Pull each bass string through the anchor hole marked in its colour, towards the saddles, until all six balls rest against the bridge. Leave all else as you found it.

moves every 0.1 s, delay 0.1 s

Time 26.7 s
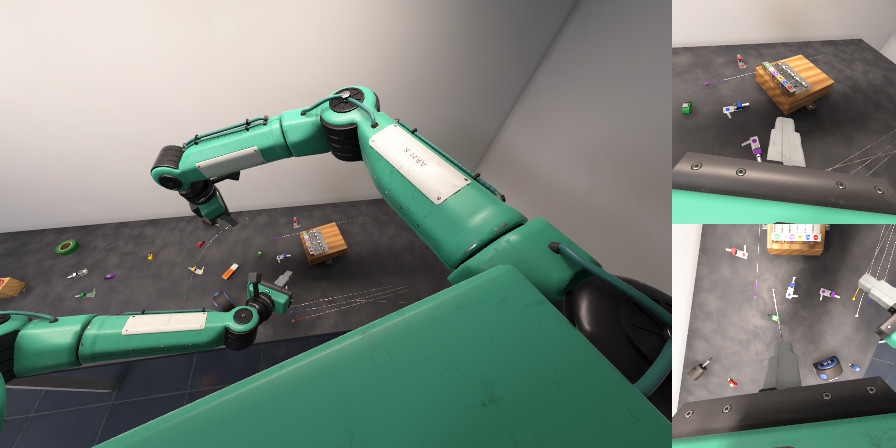C552 R428633349517598511555500417000e509555344 L465662326531547583594500465000e366598261 E478551

R521535511e513518507
R525536514e514516507
R527536515500501500500
R527537515
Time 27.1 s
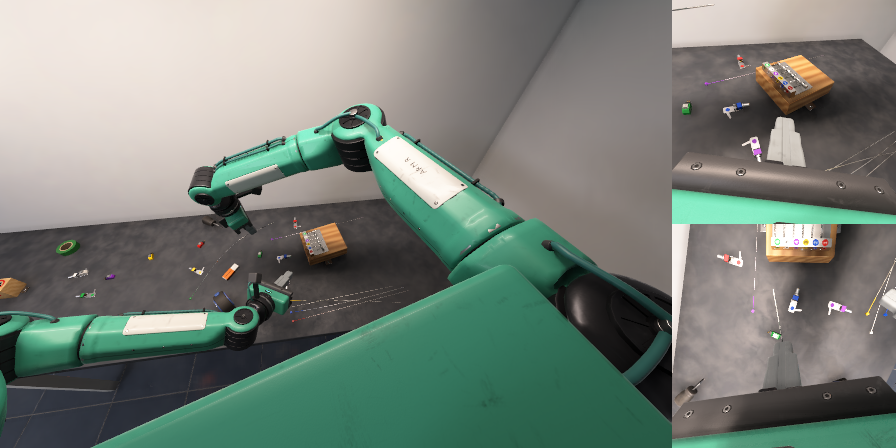C552 R437651354517598511555500416000e515564347 L465663326531547583594500465000e366599260 E478551

R526538515500502500500
R524536516500503500500
R519533513500503500500e508519501
R516529511501503500500e504516500
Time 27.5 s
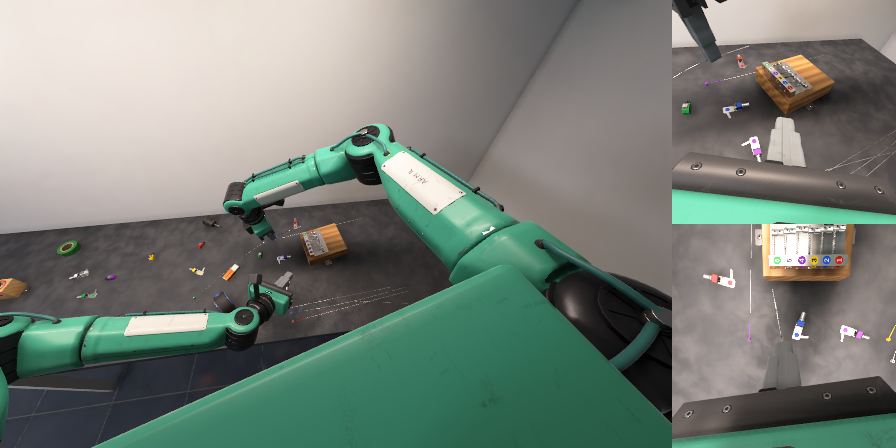C552 R447667361518598510551499414000e521572348 L465663326531547583594500465000e366599260 E478551

R510524507501503500500e501516498
R506519504500503500500e499514496
R504512502
R502507500
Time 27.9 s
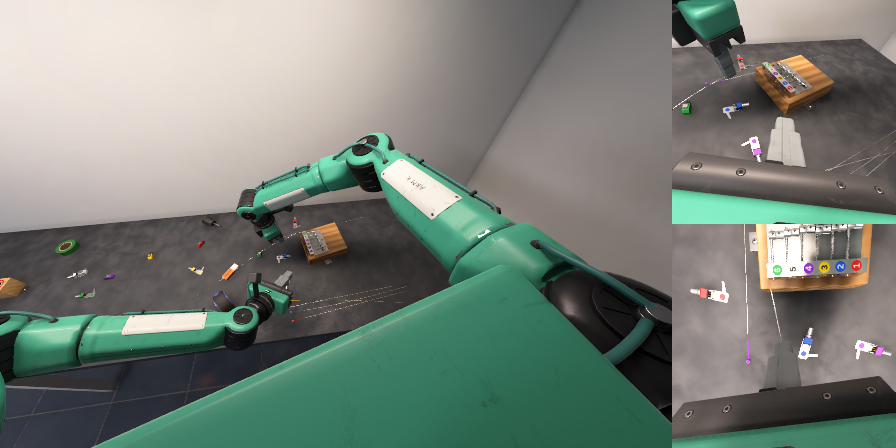C552 R450675364518598509548499412000e522577348 L465662326531547583594500465000e366598260 E478551

hold
R501500499
hold
R501499499500501501500
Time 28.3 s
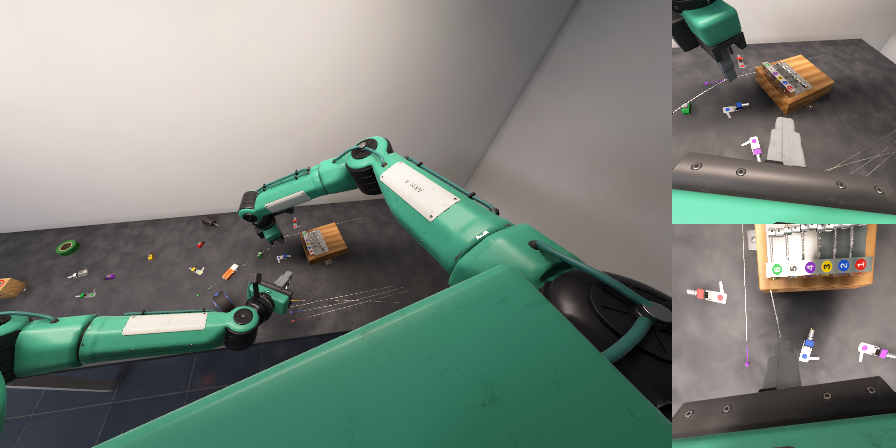C552 R450676364518598509548499412000e522578347 L465662326531547583594500465000e366598260 E478551

hold
hold
hold
hold
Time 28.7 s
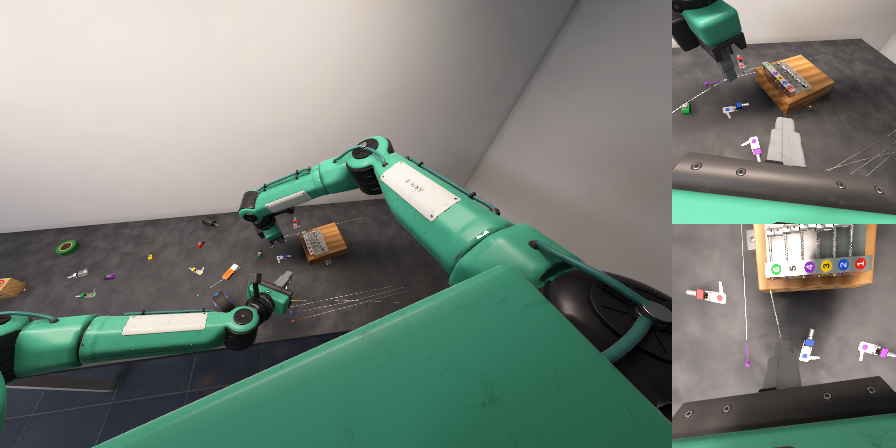C552 R450676364518598509547500412000e522578348 L465662326531547583594500465000e366598260 E478551

hold
hold
hold
hold
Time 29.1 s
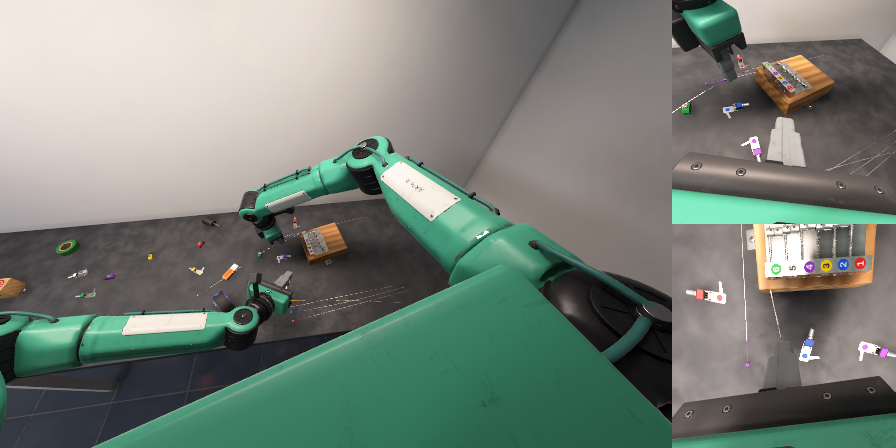C552 R450676364518598509547500412000e522578348 L465662326531547583594500465000e366598260 E478551

hold
R503500500501502499500
R505501499501504498500
R506501499501504498500
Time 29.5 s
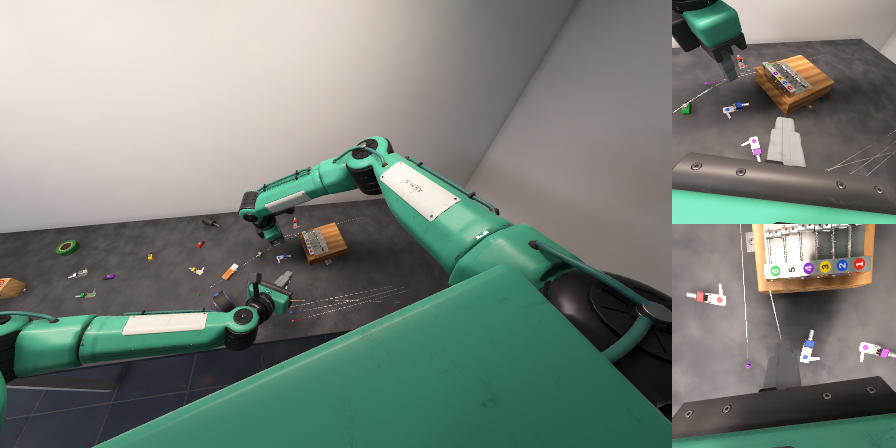C552 R451677364519598509545500411000e522578347 L465662326531547583594500465000e366598260 E478551

R506501499501504498500
R505500499501503499500
hold
hold
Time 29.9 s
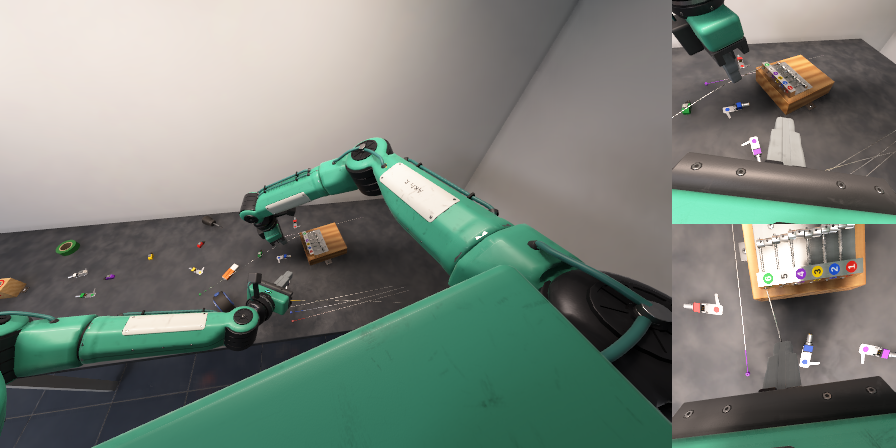C552 R452677364521597510541500409000e522578347 L465662326531547583594500465000e366598260 E478551

hold
hold
R500499499500504500500
R499500498500507501500
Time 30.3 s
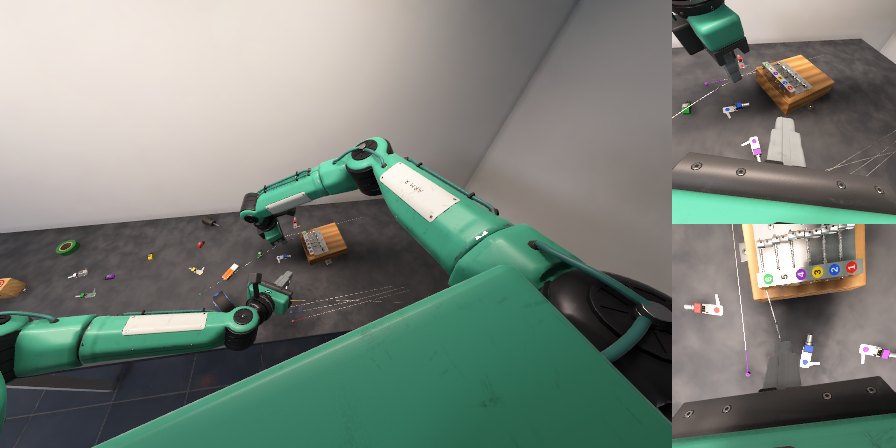C552 R452677364522597509539500408000e521579347 L465662326531547583594500465000e366598260 E478551

hold
hold
hold
hold
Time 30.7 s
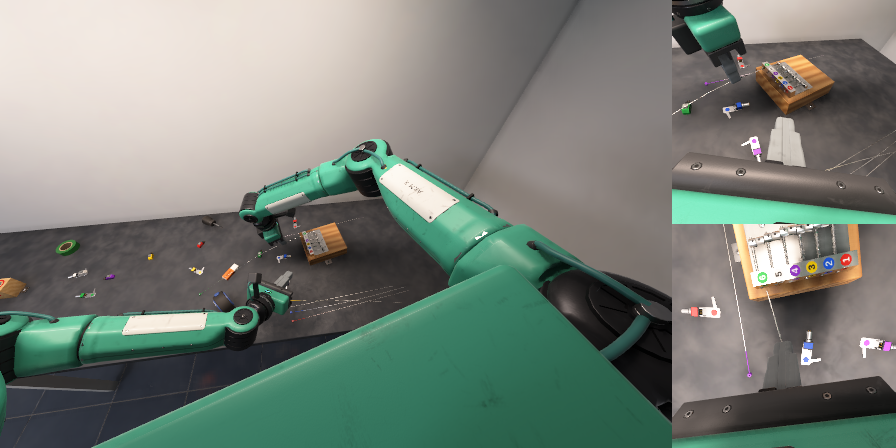C552 R452677364521597508535500406000e521579347 L465662326531547583594500465000e366598260 E478551

hold
R501498500
hold
hold
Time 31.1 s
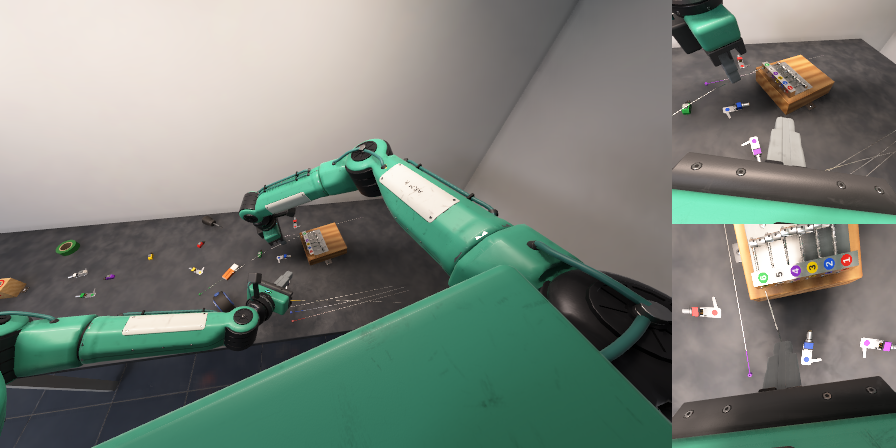C552 R452677364521597508535500406000e521579347 L465662326531547583594500465000e366598260 E478551

hold
hold
hold
hold
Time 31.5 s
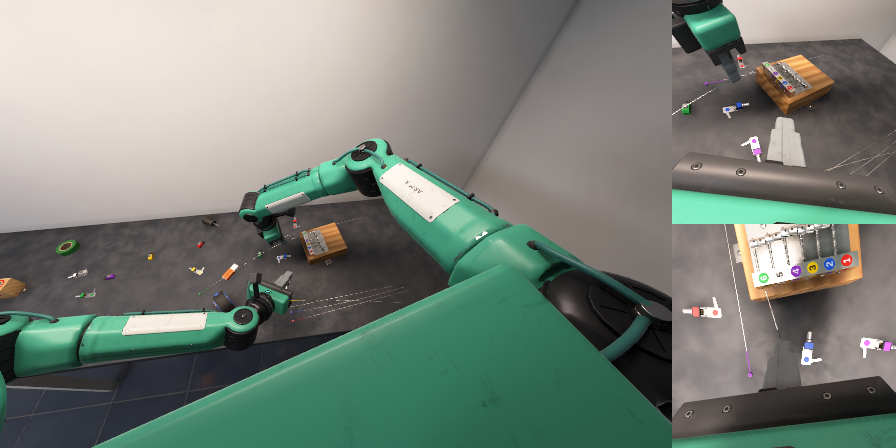C552 R452677364521597508535500406000e521579347 L465662326531547583594500465000e366598260 E478551

hold
hold
hold
R502500501
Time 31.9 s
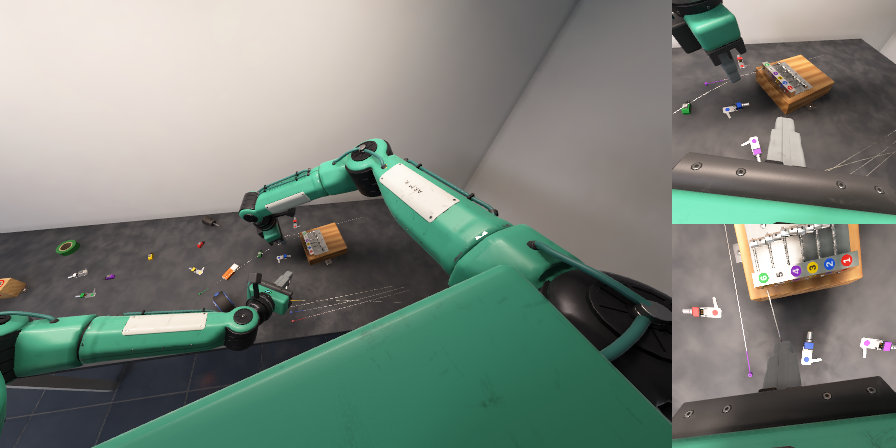C552 R452677364521597508535500406000e521579347 L465662326531547583594500465000e366598260 E478551

R502500502
R501500502
R501499502
hold
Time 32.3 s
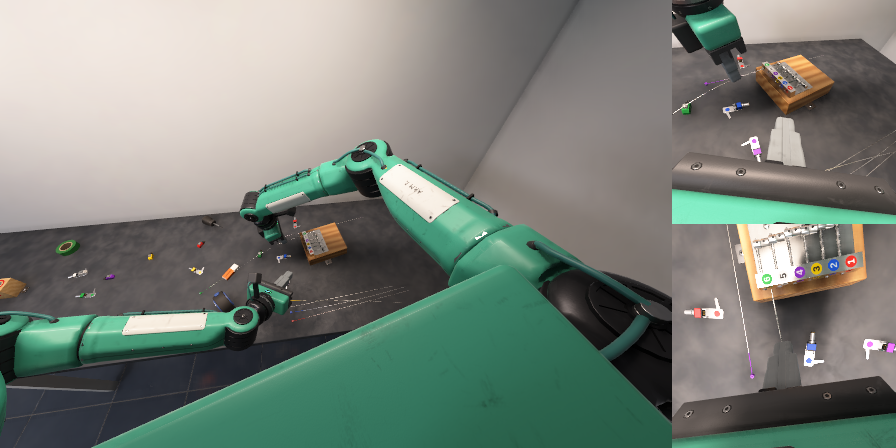C552 R452677365521597508535500407000e521579347 L465662326531547583594500465000e366598260 E478551

hold
R501499499
hold
hold
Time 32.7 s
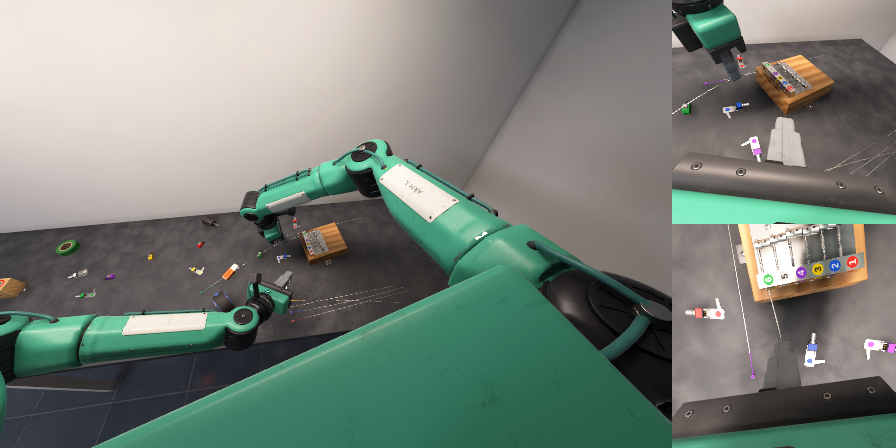C552 R452677365521597508535500406000e521579347 L465662326531547583594500465000e366598260 E478551

hold
hold
hold
hold
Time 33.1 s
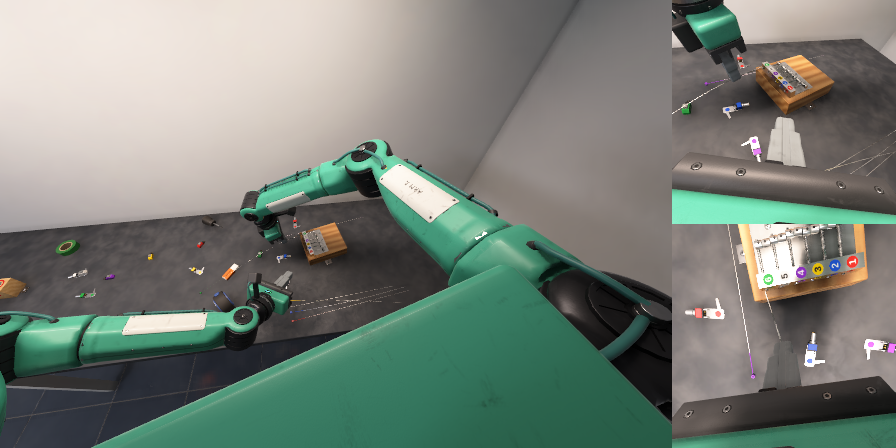C552 R452677365521597508535500406000e521579347 L465662326531547583594500465000e366598260 E478551

hold
hold
R501499498502503496500
R501499497504505493500
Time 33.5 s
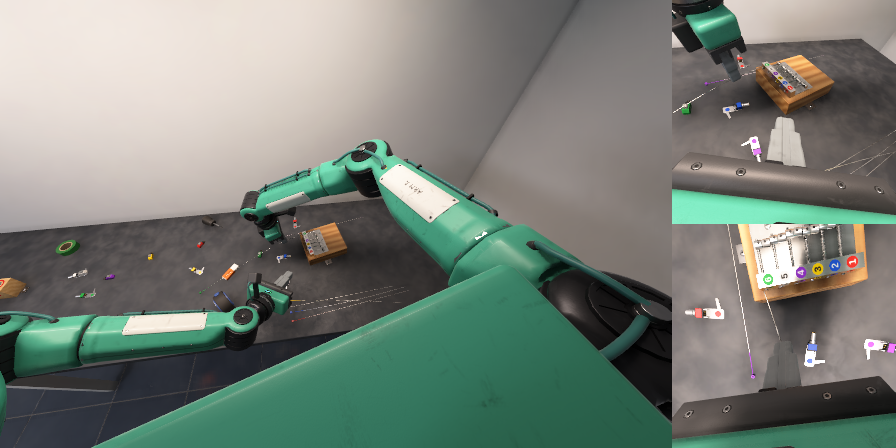C552 R452677365524597509534500406000e520580346 L465662326531547583594500465000e366598260 E478551

R500499496504504492500
R500499497504503493500
R501499498502502496500
R502499499501501498500
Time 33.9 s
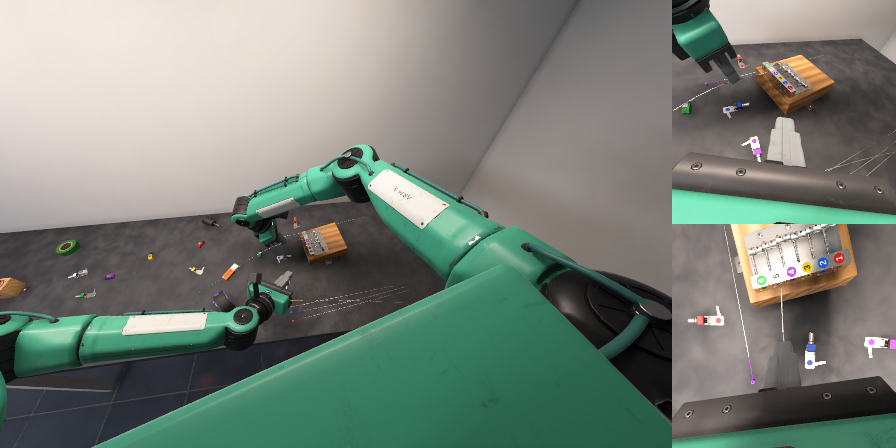C552 R452678364534593512529502404000e514581344 L465662326531547583594500465000e366598261 E478551

hold
hold
hold
hold
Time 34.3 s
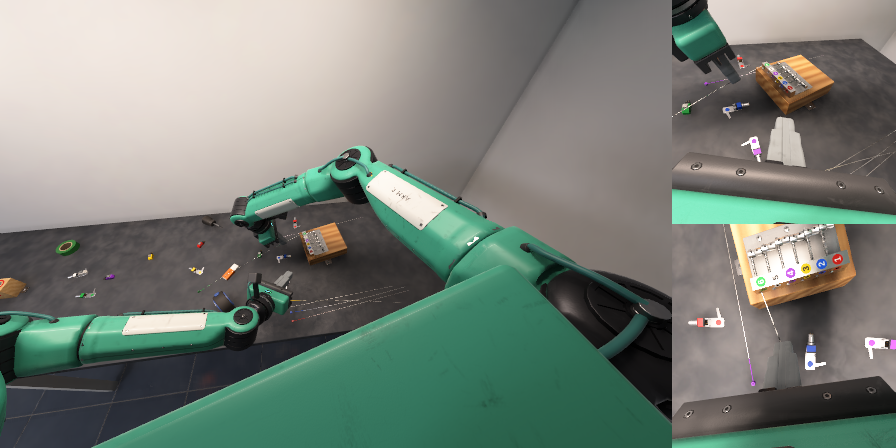C552 R452678364534593513529502404000e513581343 L465662326531547583594500465000e366598260 E478551

hold
hold
hold
hold
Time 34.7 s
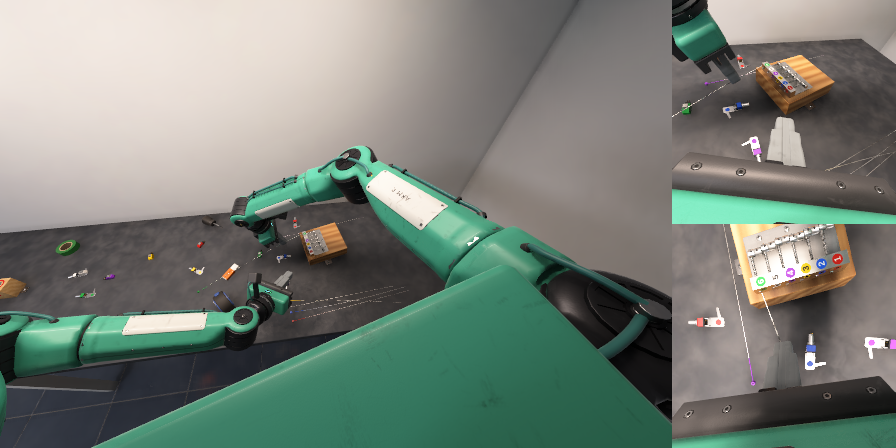C552 R452678364534593513529502404000e514581343 L465662326531547583594500465000e366598261 E478551

R502499499499500503500
R502498499497500506500e510497506
R503498500496501507500
R503498500497501507500
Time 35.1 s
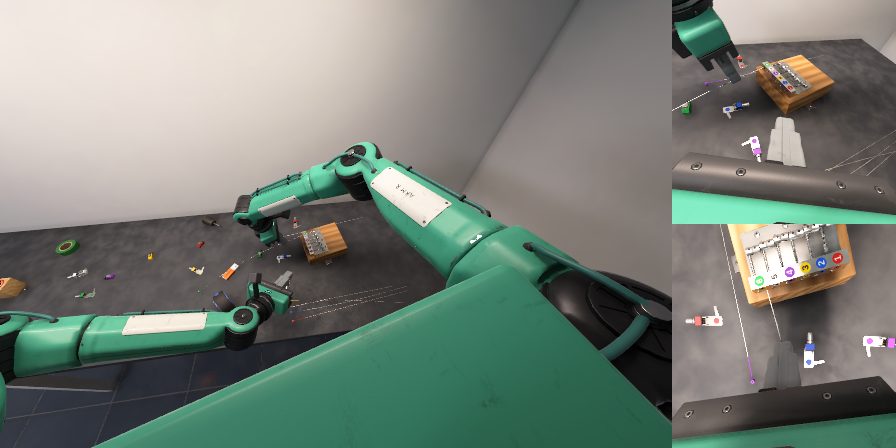C552 R452677364528596509528501404000e518579346 L465662326531547583594500465000e366598261 E478551

R502499499498500505500
hold
R501499499
hold
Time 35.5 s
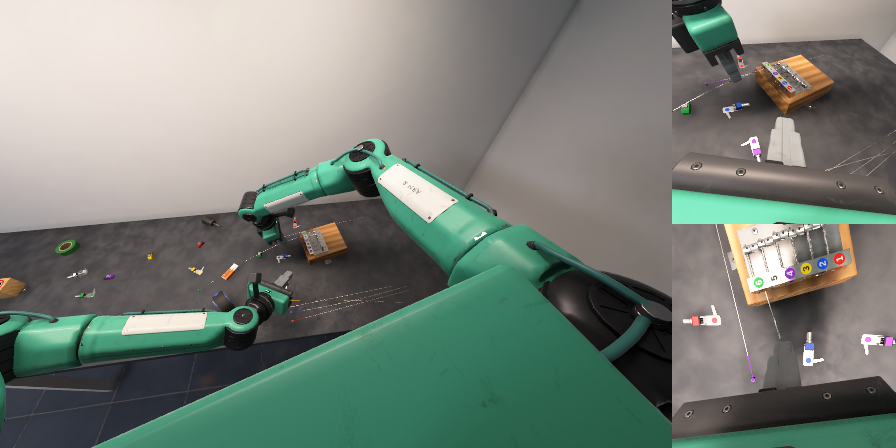C552 R452677364524597507528500404000e520579347 L465662326531547583594500465000e366598261 E478551

hold
hold
hold
hold
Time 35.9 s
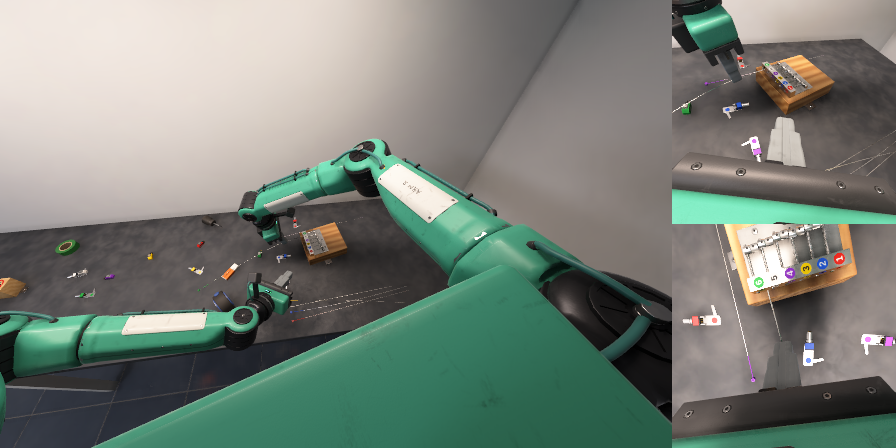C552 R452677364524597507528500404000e520579347 L465662326531547583594500465000e366598261 E478551

hold
hold
hold
R501500500
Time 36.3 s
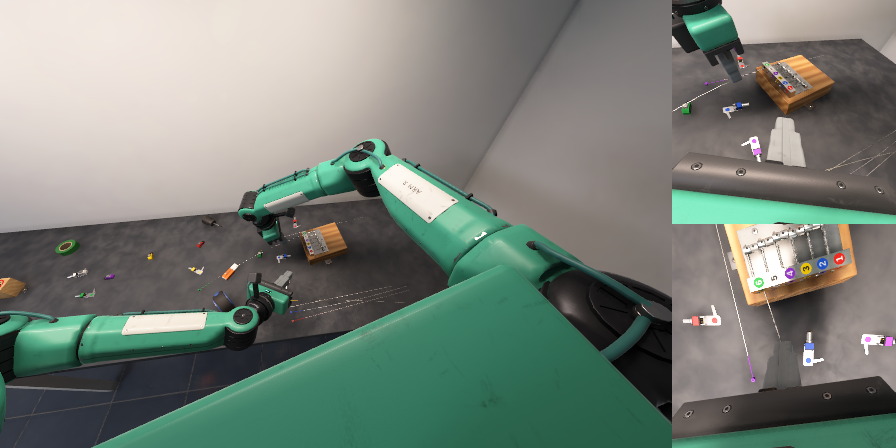C552 R452677364524597507528500404000e520579347 L465662326531547583594500465000e366598261 E478551

R500500501
hold
hold
hold
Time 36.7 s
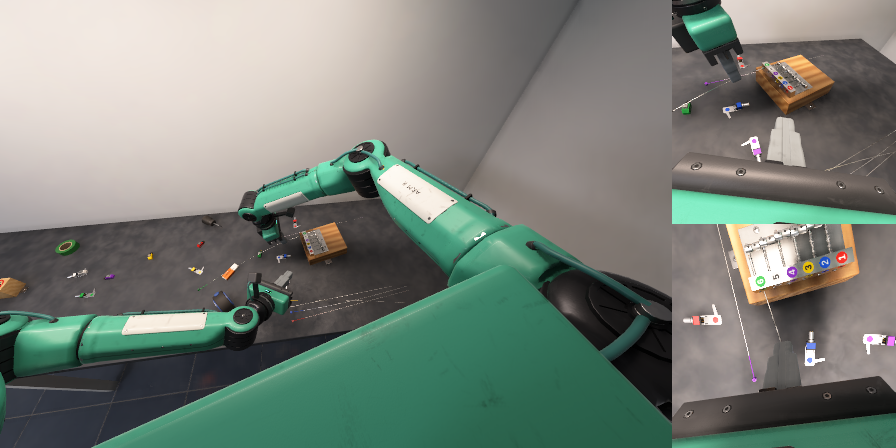C552 R452677364524597507528500404000e520579347 L465662326531547583594500465000e366598261 E478551

hold
hold
hold
hold
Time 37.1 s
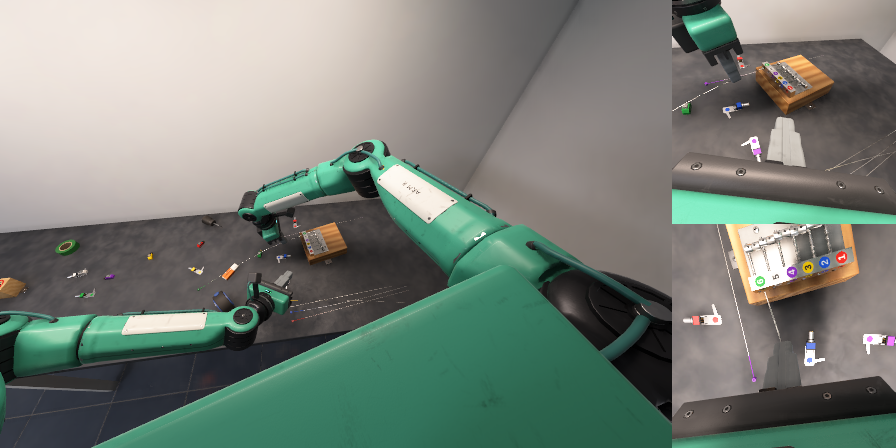C552 R452677364524597507528500404000e520579347 L465662326531547583594500465000e366598261 E478551

hold
hold
R501500499502499496500
R501501499504498492500
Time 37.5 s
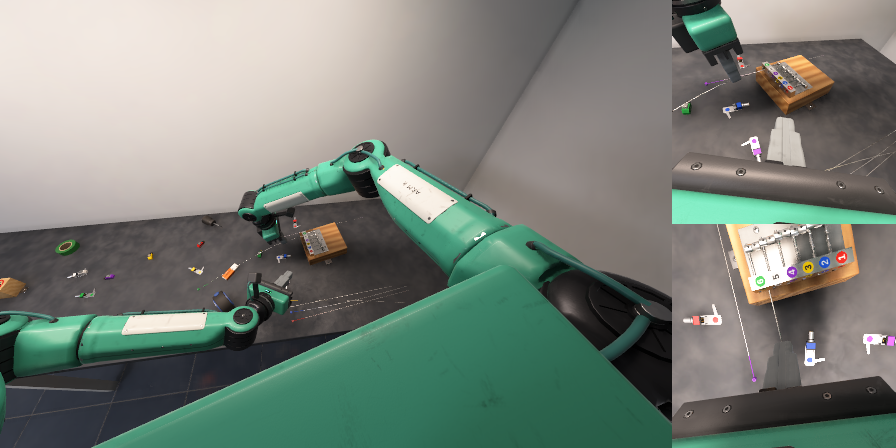C552 R452677365526596508529501404000e519579346 L465662326531547583594500465000e366598260 E478551

R499502498504498491500
R500502500504498491500
hold
R501499499501499498500
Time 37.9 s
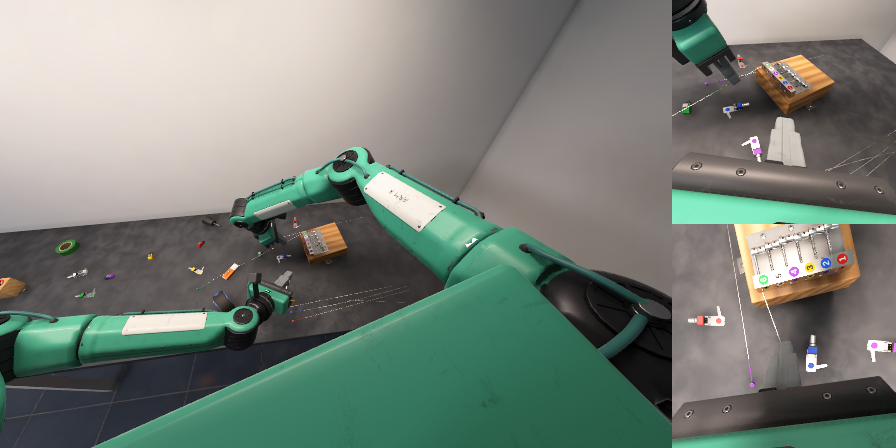C552 R452678365537592514532502405000e512581342 L465662326531547583594500465000e366598261 E478551

hold
hold
hold
hold
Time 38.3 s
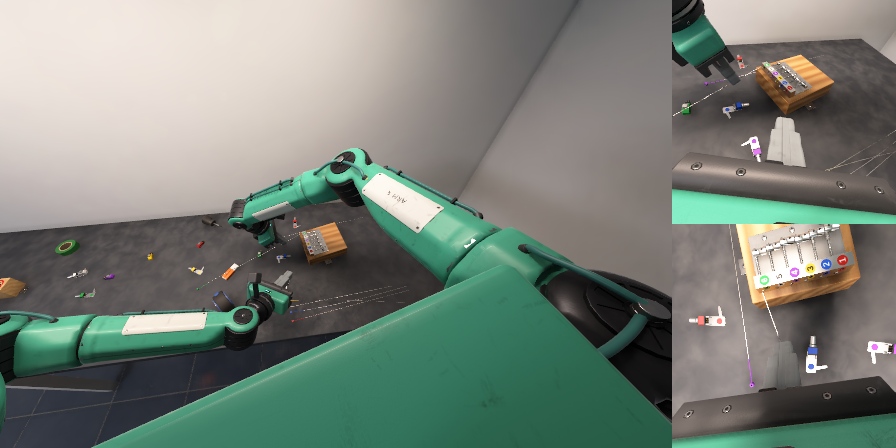C552 R452678364537592515532502405000e511581342 L465662326531547583594500465000e366598261 E478551

hold
hold
hold
R503498498499501503500
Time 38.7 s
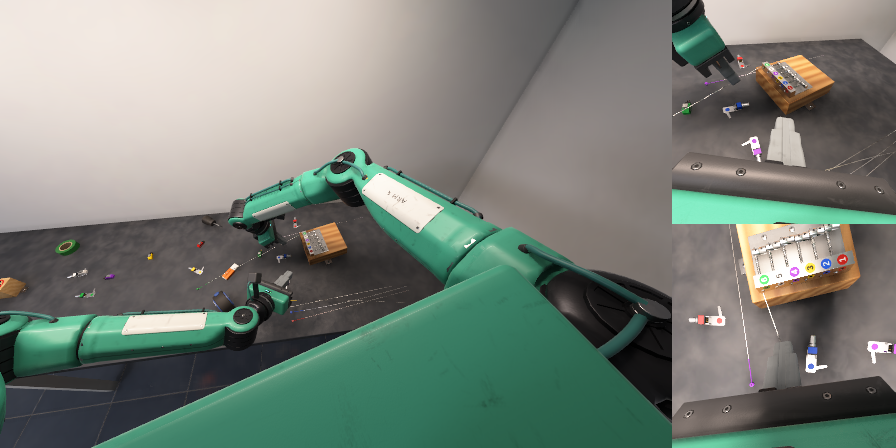C552 R452678364537592515532502405000e511581342 L465662326531547583594500465000e366598261 E478551

R503497498498501505500
R503496498497501506500
R503495497497501506500
hold
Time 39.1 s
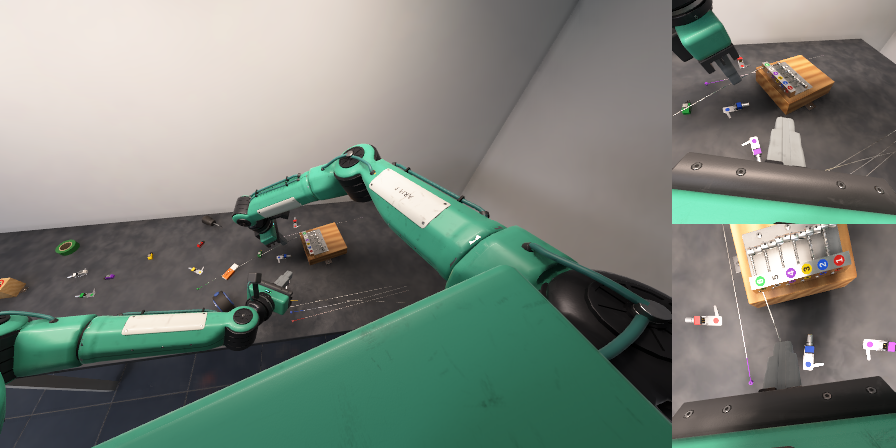C552 R452677364530595510530501405000e517580345 L465662326531547583594500465000e366598260 E478551

hold
hold
hold
hold
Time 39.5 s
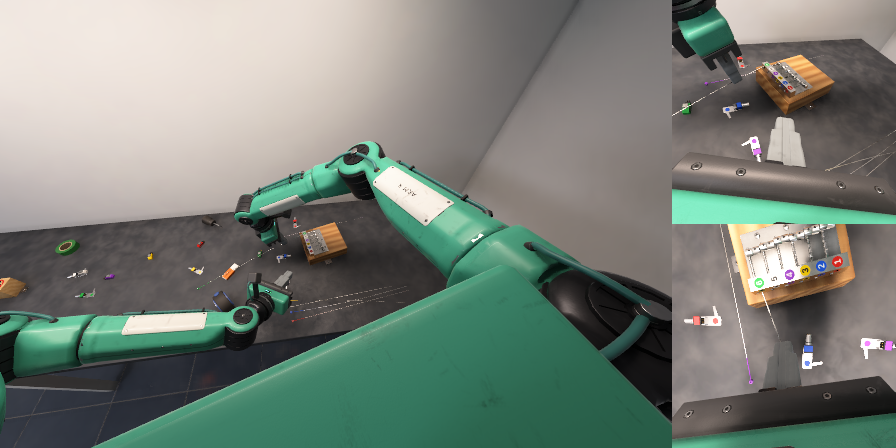C552 R452677364529595510530501405000e518580345 L465662326531547583594500465000e366598261 E478551

hold
hold
hold
hold
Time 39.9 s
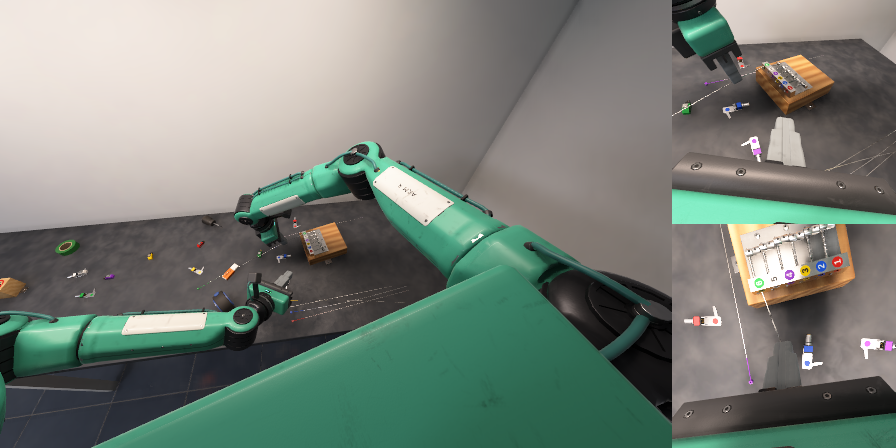C552 R452677364529595510530501405000e517580345 L465662326531547583594500465000e366598261 E478551

hold
R501499499498500503500e502499501
R501499499497500506500
R502499500498500506500
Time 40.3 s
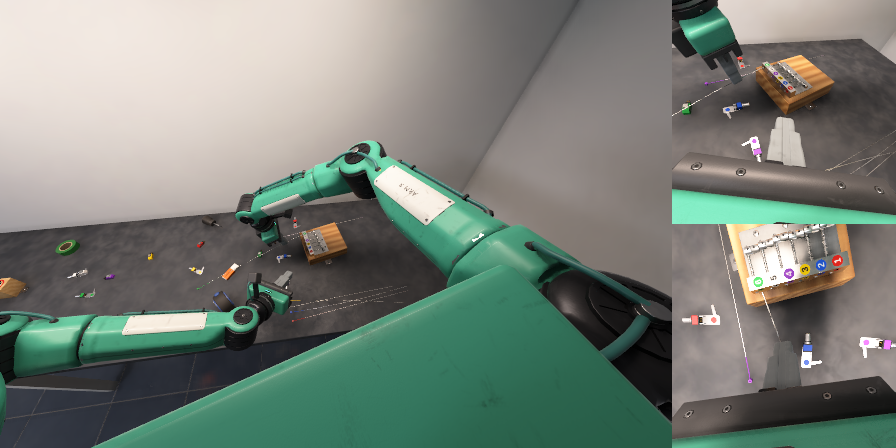C552 R453677364525596508530500405000e520579346 L465662326531547583594500465000e366598261 E478551

R501499500498500505500
hold
hold
hold
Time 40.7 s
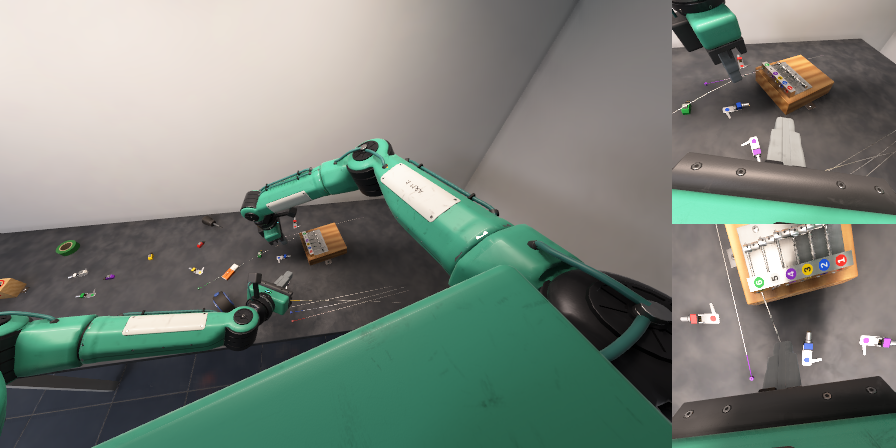C552 R452677364521598506530499405000e522579347 L465662326531547583594500465000e366598260 E478551

hold
hold
hold
hold
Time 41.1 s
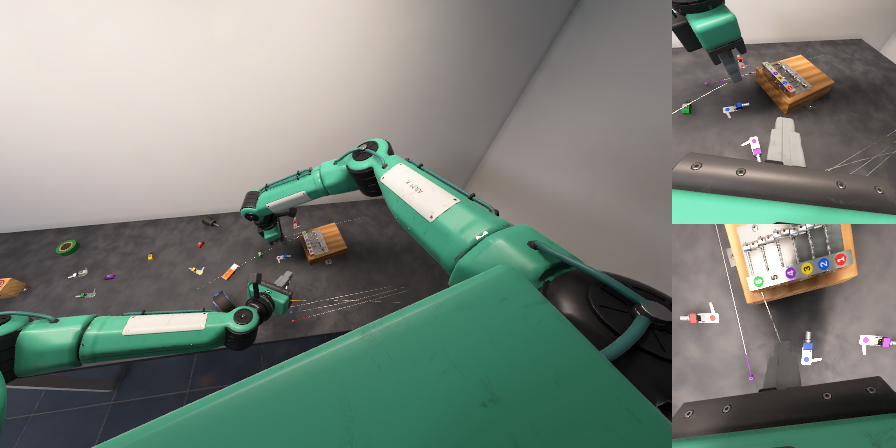C552 R452677364521598506530499405000e522579347 L465662326531547583594500465000e366598260 E478551

hold
hold
hold
R502499499
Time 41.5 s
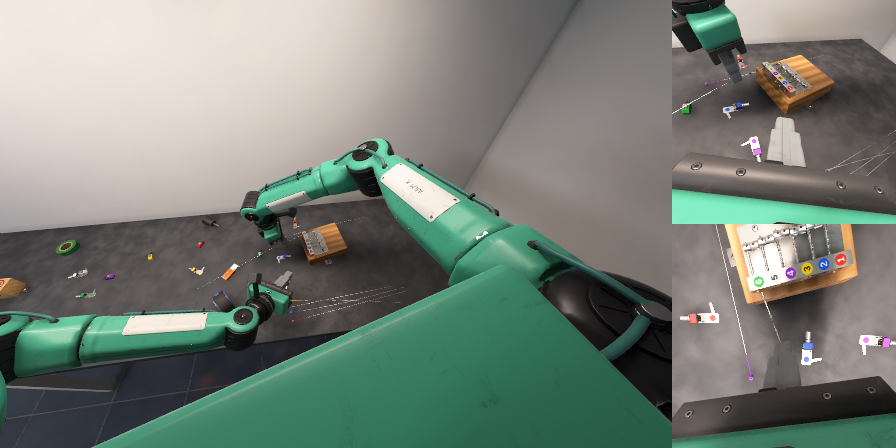C552 R452677364521598506530499405000e522579347 L465662326531547583594500465000e366598260 E478551

hold
R503498500
R504498500
R505499501
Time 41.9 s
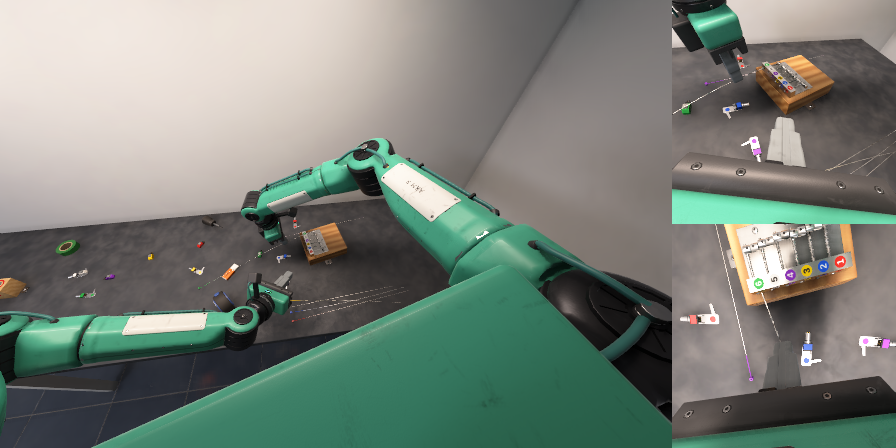C552 R453677364521598506530499405000e523579348 L465662326531547583594500465000e366598260 E478551

R505499501
R504499500
hold
hold
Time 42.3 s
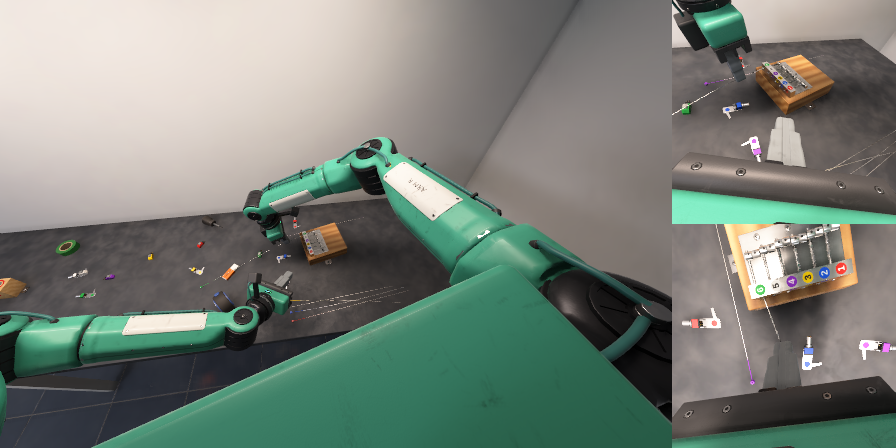C552 R454677364521598506530499405000e524579348 L465662326531547583594500465000e366598260 E478551

hold
R503499500500501500500
R505499502500502500500
R509499504500502500500
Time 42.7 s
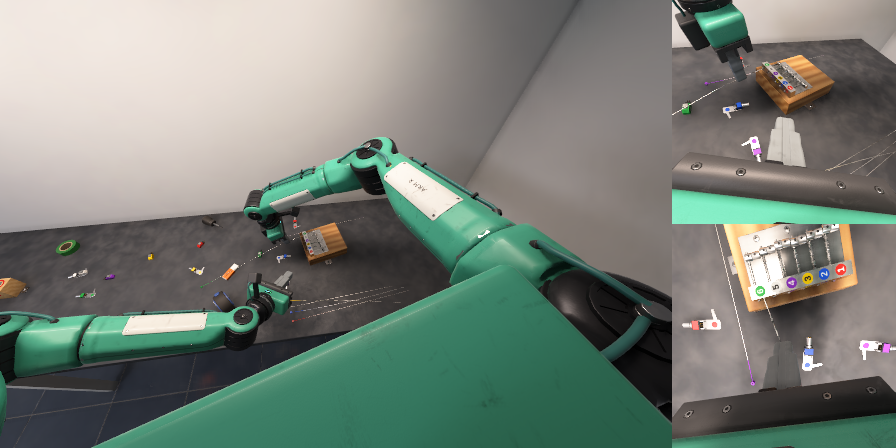C552 R455677365521598506529499404000e525579349 L465662326531547583594500465000e366598260 E478551

R512499505500503500500
R512498505500504500500
R512498506500504500500
R512499506500503500500
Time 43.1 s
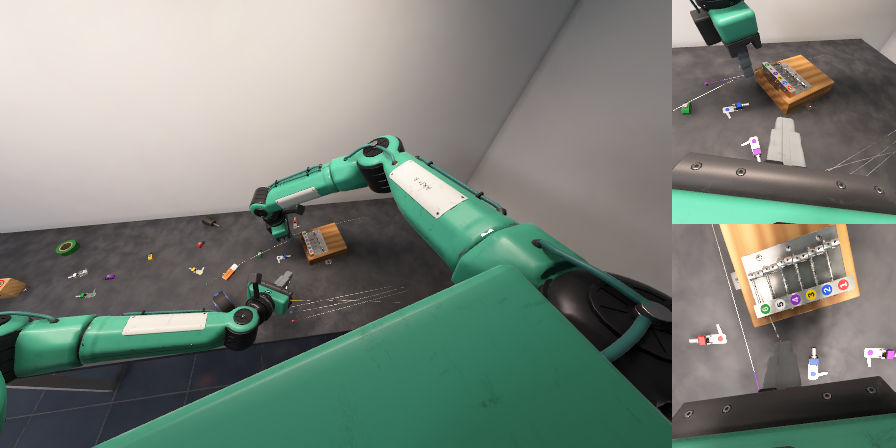C552 R460677367522598504524499403000e529578350 L465662326531547583594500465000e366598260 E478551

R512499505500503500500
R510499504500503500500
R506499502e499498501
R503499500e498498500
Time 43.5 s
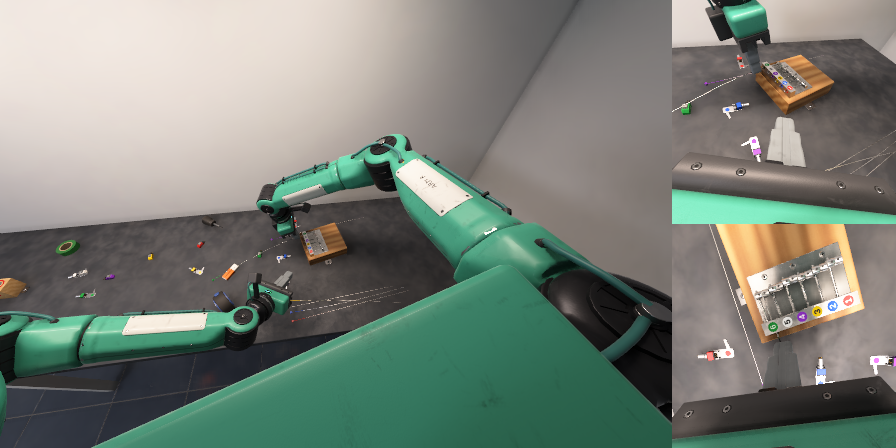C552 R463677370522598503520499402000e531577351 L465662326531547583594500465000e366598260 E478551

R501498500500500500510
hold
hold
R501499499
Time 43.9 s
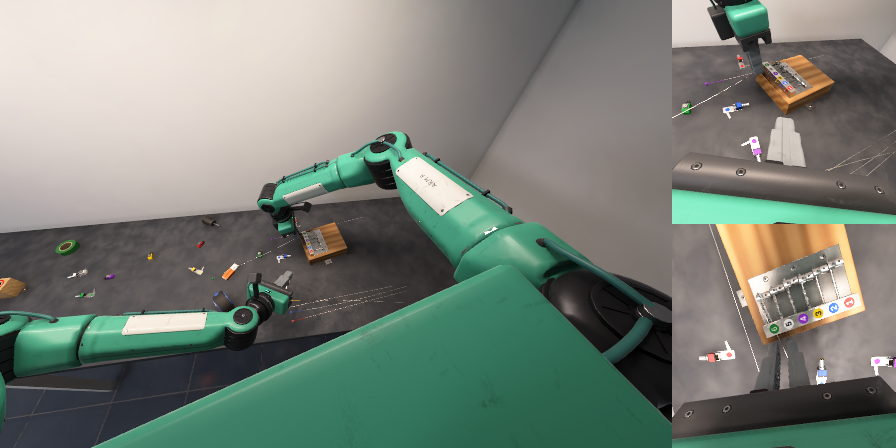C552 R464676370522597503520499402010e532577351 L465662326531547583594500465000e366598260 E478551

hold
R501497499500498502500
R500494499500496504500
R500490500499492507500
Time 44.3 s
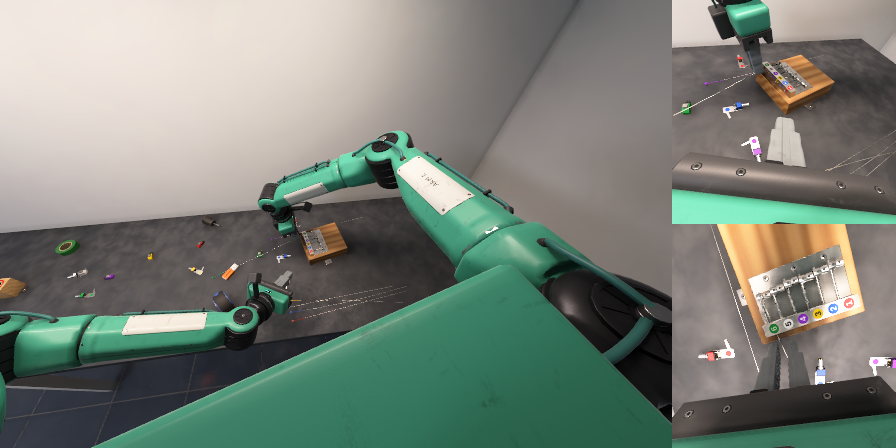C552 R464675370519598504523499403010e534576352 L465662326531547583594500465000e366598260 E478551

R501488500497489509500
R504489501496491511500
R506491501496494514500
R509493502495497516500
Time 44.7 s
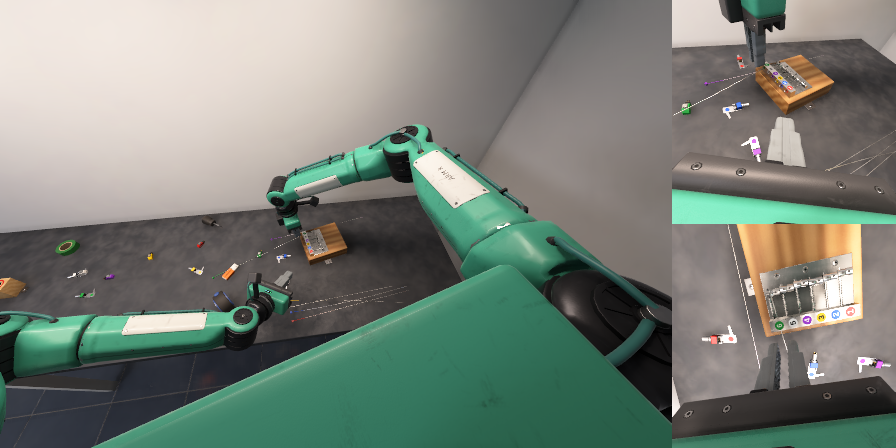C552 R464671370502600501536500407010e546574354 L465662326531547583594500465000e366598260 E478551

R512494503493500517500
R512495503493500516500e539508499
R511496503494500516500e536510497
R509499502494500516500e533514495
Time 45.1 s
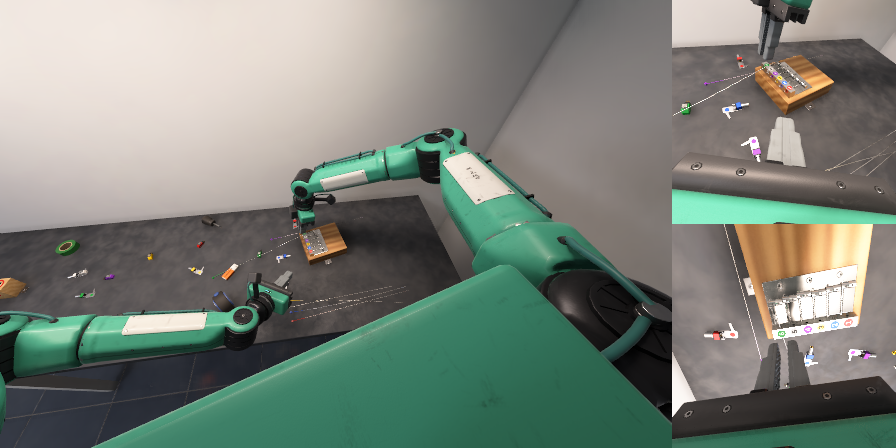C552 R469669372477597491536500407010e564577354 L464662326531547583594500465000e366598260 E478551

R509502501494500516500
R509504501493500516500
R508506502494500515500
R506506501496500511500
